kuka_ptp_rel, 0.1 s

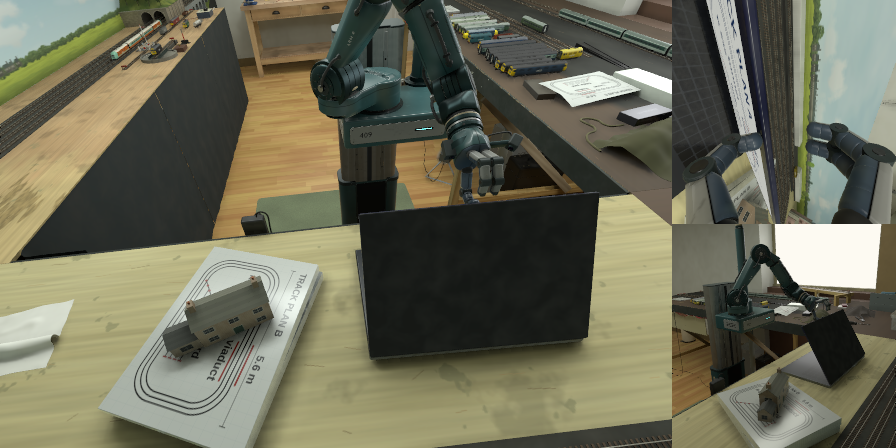R joints 50 -97 23 124 70 -45 -35, 536 89 258, 89 -2 -46, 46 -1 89, 39, tips 0 -27 108, 10 27 109, -10 26 109. Torso joints 925. Camera 918 -156 609, -72 1 -69, 9 99 -7

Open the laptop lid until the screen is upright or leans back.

PTP_REL {A1 -1.21, A2 3.79, A3 1.23, A4 -3.74, A5 -0.99, A6 1.71, A7 -1.88}
GRIP(36.3)
